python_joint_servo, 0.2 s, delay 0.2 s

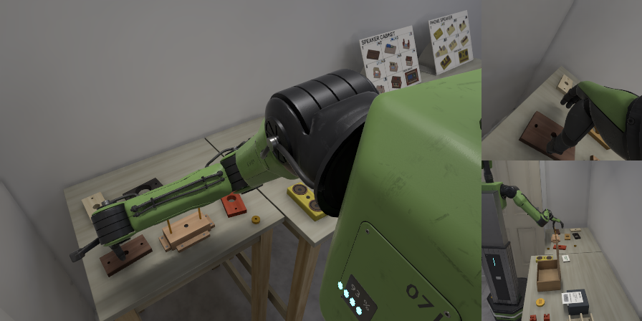R joints -8 43 101 -87 84, 387 -504 56, 0 -10 -99, 24 -97 10, 79, tips 15 0 125, 21 93 126, 4 94 125, -12 94 122. Torso joints 819. Base. Camera 263 55 686, -30 -72 -62, -92 40 -2
arm.servo_j([-0.142, 0.755, 1.758, -1.514, 1.473])
arm.gripper.move(0.079)
arm.move_thumb(0.015, 0.000, 0.125)
arm.move_index(0.021, 0.093, 0.126)
arm.move_middle(0.004, 0.094, 0.125)
arm.move_ring(-0.012, 0.094, 0.122)
torso.move(0.819)
base.move(0.000, 0.000, 0.000)

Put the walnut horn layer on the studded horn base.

arm.servo_j([-0.183, 0.724, 1.722, -1.427, 1.490])
arm.gripper.move(0.071)
arm.move_thumb(0.015, 0.003, 0.125)
arm.move_index(0.021, 0.091, 0.125)
arm.move_middle(0.003, 0.091, 0.125)
arm.move_ring(-0.012, 0.092, 0.122)
